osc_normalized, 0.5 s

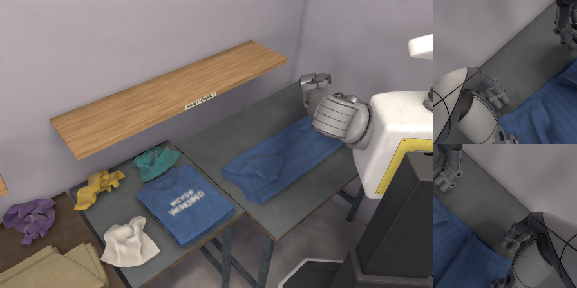R 662 -34 45, -6 5 -100, 78 -62 -8, 54, tips 13 16 134, 25 85 135, 7 86 135, -12 86 131. L 801 91 45, -5 7 -100, -60 80 9, 54, tips 13 -16 134, 25 -86 135, 7 -86 135, -11 -86 131. Base. Camera -689 521 1139, 74 5 -67, 7 -100 0

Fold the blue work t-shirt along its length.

[0.002, -0.003, -0.103, 0.000, 0.000, 0.000, -0.04, 0.000, 0.000, 0.000, 0.000, 0.000, 0.000, 0.000, 0.000, 0.000, 0.000, 0.000, 0.000, -0.003, 0.001, -0.106, 0.000, 0.000, 0.000, -0.04, 0.000, 0.000, 0.000, 0.000, 0.000, 0.000, 0.000, 0.000, 0.000, 0.000, 0.000, 0.000, 0.000, 0.000, 0.000]
